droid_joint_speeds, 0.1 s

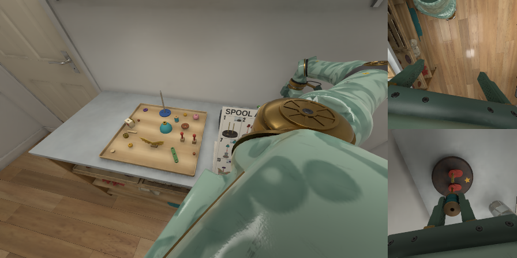R joints 92 119 -108 58 -102 87 68, 38 -789 113, 0 0 -100, -40 92 0, 26. L joints 141 62 -112 128 154 -113 99, 349 264 326, 0 0 -100, 0 100 0, 110. Torso joints 338. Base. Head -55 48. Camera 111 -64 553, 38 -55 -74, -82 -57 0

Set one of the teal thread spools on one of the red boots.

[0.30, -0.07, -0.46, -0.11, 0.14, -0.28, 0.06, 0.83, 0.00, 0.01, 0.00, 0.00, 0.00, 0.00, 0.00, 0.00, 0.000, 0.000, 0.000, 0.00, 0.00, 0.00]
